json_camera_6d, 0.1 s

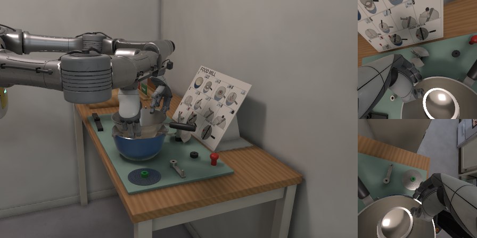R -144 31 1111, -1 61 79, 1 79 -61, 25, tips 15 30 134, 26 71 135, 7 71 136, -11 44 71. L -88 -25 1272, -35 93 -12, -52 -30 -80, 24, tips 15 -30 134, 25 -71 135, 7 -70 135, -11 -43 71. Base. Camera 560, 4 -94 -34
{"right": {"position": [-0.144, 0.031, 1.111], "rotation": [1.000, 0.003, 0.015, 0.007, 0.790, -0.613], "gripper": 0.025, "thumb": [0.015, 0.030, 0.134], "index": [0.026, 0.071, 0.135], "middle": [0.007, 0.071, 0.136], "ring": [-0.011, 0.044, 0.071]}, "left": {"position": [-0.088, -0.025, 1.272], "rotation": [0.778, 0.214, -0.591, -0.523, -0.303, -0.797], "gripper": 0.024, "thumb": [0.015, -0.030, 0.134], "index": [0.025, -0.071, 0.135], "middle": [0.007, -0.070, 0.135], "ring": [-0.011, -0.043, 0.071]}, "base": [0.000, 0.000, 0.000]}

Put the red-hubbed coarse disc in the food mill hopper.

{"right": {"position": [-0.145, 0.030, 1.111], "rotation": [1.000, 0.003, 0.016, 0.007, 0.790, -0.613], "gripper": 0.026, "thumb": [0.015, 0.029, 0.134], "index": [0.026, 0.072, 0.135], "middle": [0.007, 0.072, 0.136], "ring": [-0.011, 0.044, 0.071]}, "left": {"position": [-0.087, -0.026, 1.272], "rotation": [0.777, 0.214, -0.591, -0.523, -0.303, -0.797], "gripper": 0.027, "thumb": [0.015, -0.028, 0.134], "index": [0.025, -0.073, 0.135], "middle": [0.007, -0.072, 0.135], "ring": [-0.011, -0.044, 0.071]}, "base": [0.000, 0.000, 0.000]}
